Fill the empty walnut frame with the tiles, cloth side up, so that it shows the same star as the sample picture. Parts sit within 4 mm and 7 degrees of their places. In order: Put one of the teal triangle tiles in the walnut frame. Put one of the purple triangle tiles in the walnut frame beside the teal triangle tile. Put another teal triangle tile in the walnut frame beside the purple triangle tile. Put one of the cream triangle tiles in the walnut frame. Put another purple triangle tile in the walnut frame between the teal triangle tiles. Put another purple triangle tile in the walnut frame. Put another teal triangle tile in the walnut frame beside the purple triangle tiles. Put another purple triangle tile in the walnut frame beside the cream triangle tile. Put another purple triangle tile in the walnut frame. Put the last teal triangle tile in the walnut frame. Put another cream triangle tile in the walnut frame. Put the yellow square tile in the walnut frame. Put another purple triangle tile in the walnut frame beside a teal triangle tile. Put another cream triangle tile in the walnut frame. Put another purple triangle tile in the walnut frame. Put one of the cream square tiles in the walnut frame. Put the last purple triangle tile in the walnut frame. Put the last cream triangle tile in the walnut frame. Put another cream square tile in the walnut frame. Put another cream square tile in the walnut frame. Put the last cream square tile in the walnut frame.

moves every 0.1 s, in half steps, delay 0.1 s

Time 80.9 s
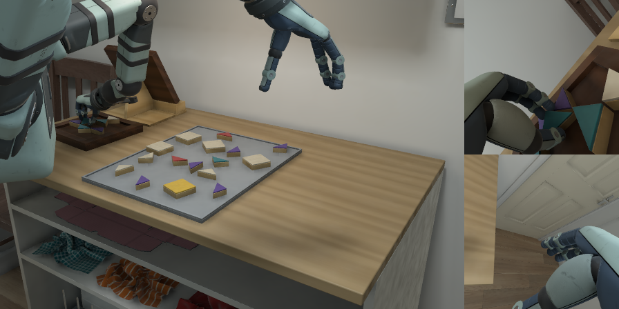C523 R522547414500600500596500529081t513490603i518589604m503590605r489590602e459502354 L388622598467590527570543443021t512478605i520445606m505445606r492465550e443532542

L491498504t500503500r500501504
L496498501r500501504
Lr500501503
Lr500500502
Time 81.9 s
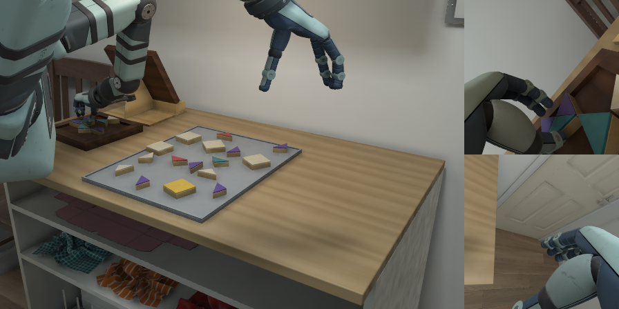C523 R522547414500600500596500529081t513490603i518589604m503590605r489590602e459502354 L387620599467590527570543443029t512481605i520440606m505440606r492466555e442531543

L518466482496498493500
L538472463489498487500
L559480446488496484500
L575486434490496485500
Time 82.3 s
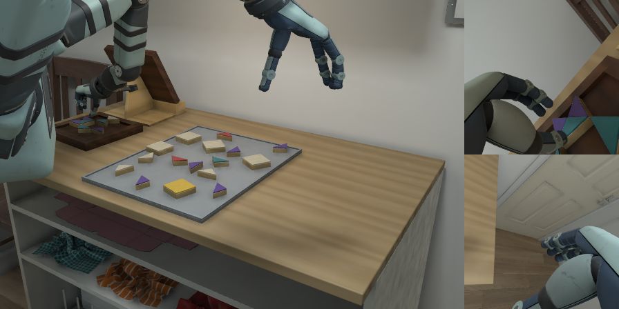C523 R522547414500600500596500529081t513490603i518589604m503590605r489590602e459502354 L392614595471593524573537442029t512481605i520440606m505440606r492466555e440521539

L581492427489498487500
L582496426489498487500
L581498427491496489500
L581498427491496489500
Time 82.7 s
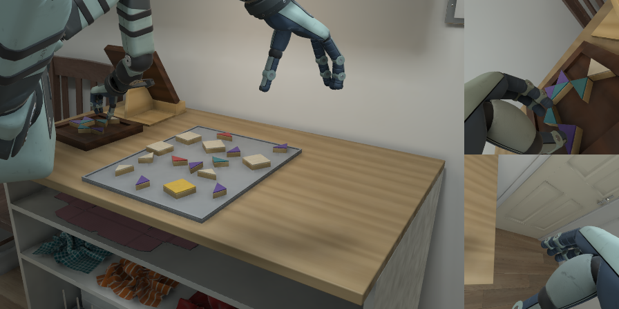C523 R522547414500600500596500529081t513490603i518589604m503590605r489590602e459502354 L406612582479596517577527441029t512481605i520440606m505440606r492466555e441511528

L581500427491498489500
L581502427493498490500
L580504429495498490500
L581504427493498490500
